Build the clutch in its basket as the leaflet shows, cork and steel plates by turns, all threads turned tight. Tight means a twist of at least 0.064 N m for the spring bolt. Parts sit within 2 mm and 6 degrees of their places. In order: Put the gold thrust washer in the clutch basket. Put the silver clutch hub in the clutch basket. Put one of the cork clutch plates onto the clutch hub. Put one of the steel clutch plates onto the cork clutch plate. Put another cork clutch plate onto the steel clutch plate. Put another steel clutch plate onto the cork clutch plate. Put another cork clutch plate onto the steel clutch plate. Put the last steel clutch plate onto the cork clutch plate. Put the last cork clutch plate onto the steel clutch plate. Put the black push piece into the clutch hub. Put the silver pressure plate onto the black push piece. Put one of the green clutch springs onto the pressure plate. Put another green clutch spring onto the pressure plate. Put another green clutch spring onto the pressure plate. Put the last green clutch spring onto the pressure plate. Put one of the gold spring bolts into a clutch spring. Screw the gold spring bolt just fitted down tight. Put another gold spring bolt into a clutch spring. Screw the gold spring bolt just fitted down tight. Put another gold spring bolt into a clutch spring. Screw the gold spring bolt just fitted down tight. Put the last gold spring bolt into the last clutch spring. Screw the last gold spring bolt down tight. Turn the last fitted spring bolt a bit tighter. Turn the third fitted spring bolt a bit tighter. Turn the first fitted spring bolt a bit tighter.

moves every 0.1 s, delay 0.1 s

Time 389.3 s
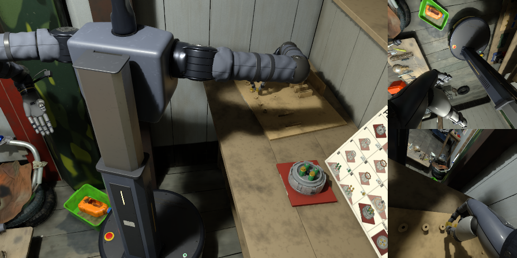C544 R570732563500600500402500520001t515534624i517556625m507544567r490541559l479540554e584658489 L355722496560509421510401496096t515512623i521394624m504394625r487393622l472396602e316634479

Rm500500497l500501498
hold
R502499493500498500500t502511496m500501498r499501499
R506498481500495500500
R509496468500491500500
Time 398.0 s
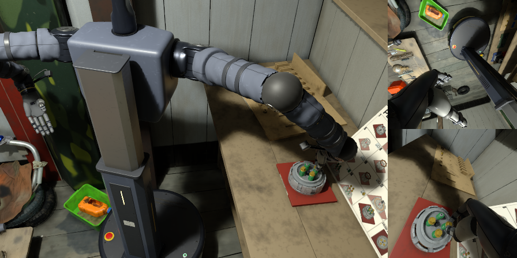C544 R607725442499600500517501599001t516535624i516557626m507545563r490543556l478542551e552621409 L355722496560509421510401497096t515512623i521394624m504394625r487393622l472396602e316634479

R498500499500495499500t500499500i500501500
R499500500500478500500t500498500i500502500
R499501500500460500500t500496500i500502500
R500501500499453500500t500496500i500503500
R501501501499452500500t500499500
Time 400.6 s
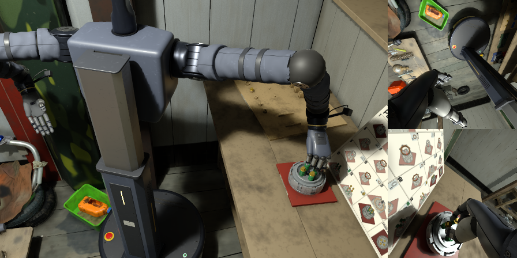C544 R606725442500600501504501400009t515530624i515564625m506543574r490540566l478539560e569617428 L355722496560509421510401496096t515512623i521394624m504394625r487393622l472396602e316634479

R501500500500503500500
R501500500500504500500t500505500i500497500
R501500499500504500500t500499500i500497501
R500500499500504500500i500497501e500504498
R500500500500505500500i500495500
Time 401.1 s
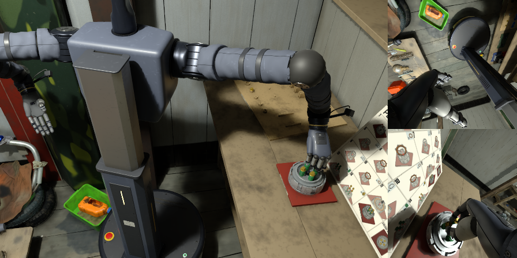C544 R606725442500600501498501400005t515532625i516561626m506543574r490540566l478539560e570619428 L355722496560509421510401496096t515512623i521394624m504394625r487393622l472396602e316634479

R500500500500516500500i500493500
R500501500500535500500i501493500
R500501501500548500500t501505499i501496498e509515507
R500501501500552501500t501510498i501494497m500500498r500500498l500500498
R501501501501553501500m500500497r500500497l501500497e506516503
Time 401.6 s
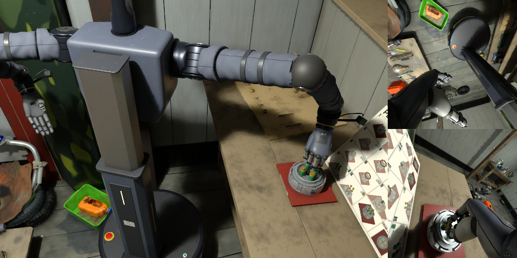C544 R606725442501600500452501412003t515531625i516556627m506543574r490540566l478539560e572623430 L355722496560509421510401496096t515512623i521394624m504394625r487393622l472396602e316634479

R500501500500553500500t501510498i501491497m500500497r500500497
R500500500500553500500t502510497i502489496m500500497r500500497l501501497
R500500500501552500500t503511497i502488496m500500497r500500497e497507493
R501501500501552500500t503513496i502487495m500500497r500500497l500500498
R501501500500553500500m500500497r500501497l500500498
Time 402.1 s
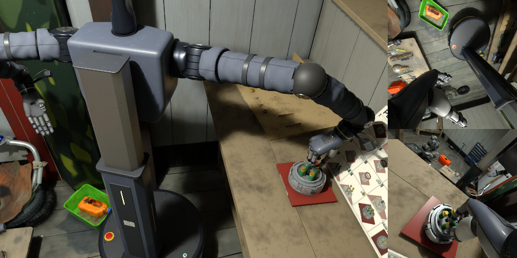C544 R606725442500600500400500504001t514534624i516556626m506544569r490540561l479540555e573629428 L355722496560509421510401496096t515512623i521394624m504394625r487393622l472396602e316634479

R501500499500553500500e484499479
R501500499500553499500m500500497r500501498l500501498
R500501499500553499500
R500500498500553499500i502487496m500500497r500501498l500501498e471489472
R501500498500553499500
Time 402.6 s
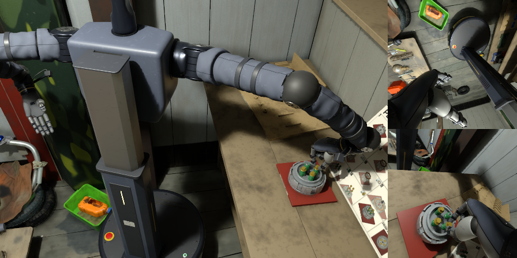C544 R606725443500600499451501587001t515534624i516556626m506544565r490541557l478541552e562626416 L355722496560509421510401496096t515512623i521394624m504394625r487393622l472396602e316634479

R501500498501553500500
R500500498500541500500m500501499r499502499l500501500
R500500498500519499500
hold
hold
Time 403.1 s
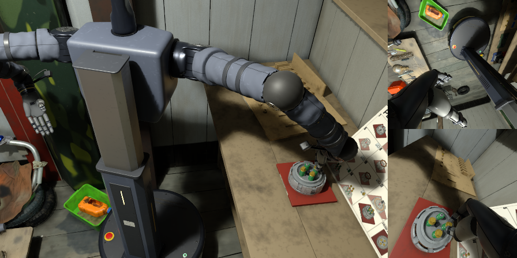C544 R607725442499600500517500599001t515534624i516557626m506545563r490543556l478542551e552621409 L355722496560509421510401496096t515512623i521394624m504394625r487393622l472396602e316634479

R500500498499500500500
hold
hold
R499501499500499499500t500506499i501493498
R499501499500495499500t500501500i500500501
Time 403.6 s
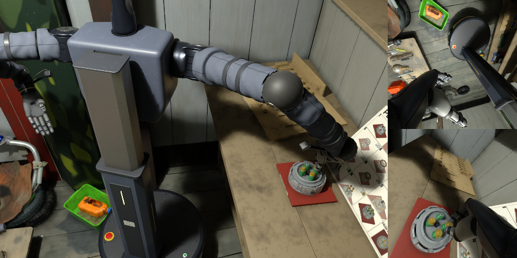C544 R607725442499600500517500599001t515534624i516557626m506545563r490543556l478542551e552621409 L355722496560509421510401497096t515512623i521394624m504394625r487393622l472396602e316634479

R500500498499478500500t500499500i500502500
R500501499499460500500t500497499i500502499e521514513
R500502500499453500500t500495500i500502499
R500501500499452500500t500494500i499506499m500500502r500499502l500499501
R499500500499452501500t500498500m500497504r501496504l501498505
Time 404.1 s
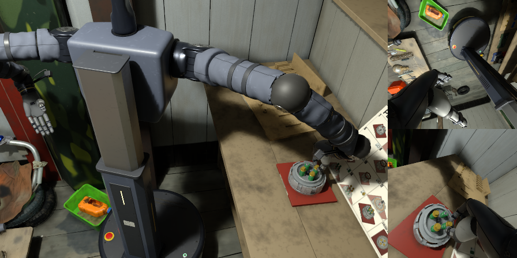C544 R607725442501600500458501591007t515531624i515562626m506545563r490543556l478542551e563627417 L355722496560509421510401496096t515512623i521394624m504394625r487393622l472396602e316634479

R499500500500452501500i500504499m500500505r500499505l500499503
R500500501500452500500i500500499m500500504r500499503l501498503e519506522
R500501500499452500500i500498500m500500507r500501504l501498503
R500501500499452500500l501499504
R499500500499452500500r500501503e509500512
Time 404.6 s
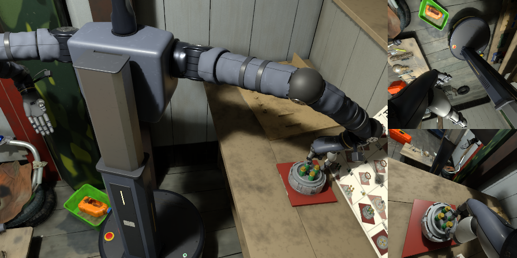C544 R606725442501600500402501521009t515530624i515565625m507543571r490541562l479539557e573629428 L355722496560509421510401496096t515512623i521394624m504394625r487393622l472396602e316634479

R499500501500452500500m500501502r500500502
R500500501500453500500l500500501
R500500500499453500500r500499501
R500500500499452500500r500499501e497492498
R500499500500452500500
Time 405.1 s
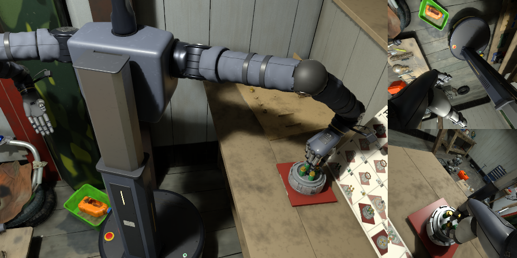C544 R606726442500600500419501441009t515530624i515564626m507544574r490541565l478539559e574626431 L355722496560509421510401496096t515512623i521394624m504394625r487393622l472396602e316634479

R501499500500453500500
R500500499500453499500e492487494
R500500500500456499500
R500500500500473500500
R500500500
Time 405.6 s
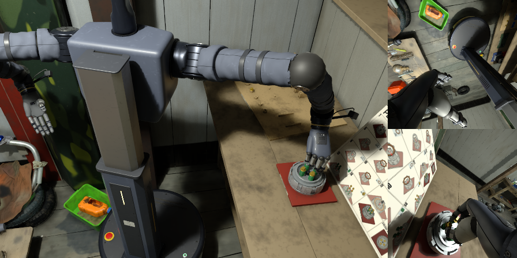C544 R606725442500600501501501400009t515530624i515564626m507544574r490540566l478539560e569618428 L355722496560509421510401496096t515512623i521394624m504394625r487393622l472396602e316634479

hold
hold
hold
hold
Rt500504500i501495500
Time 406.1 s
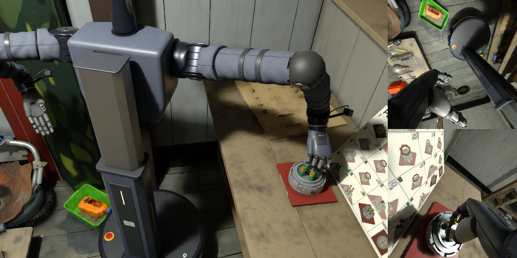C544 R606725442500600501504501400009t515530624i515564626m507544574r490540566l478539560e569618428 L355722496560509421510401496096t515512623i521394624m504394625r487393622l472396602e316634479

hold
R501500500500501500500t500504500i501494500
Rt500501500i500494500
R500500500500501500500t500499500i500496500
R500501500500505500500t501504499i501496498m500500499
